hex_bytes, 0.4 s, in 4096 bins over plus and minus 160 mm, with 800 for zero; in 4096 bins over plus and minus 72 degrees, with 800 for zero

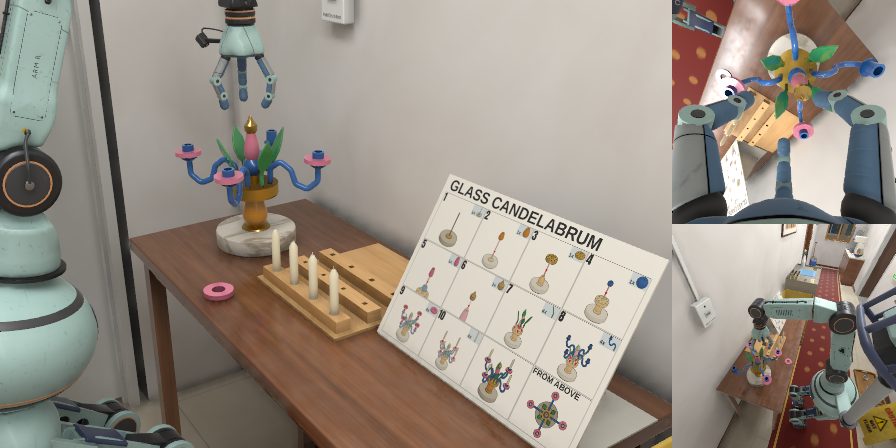R -189 338 1507, 0 100 0, 78 0 63, 76, tips 0 -46 147, 40 22 146, -40 23 147. Base. Camera 669, 0 38 93, 100 1 0

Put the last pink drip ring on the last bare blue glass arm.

6563C8846805806738775800800800800800800800800800800800800
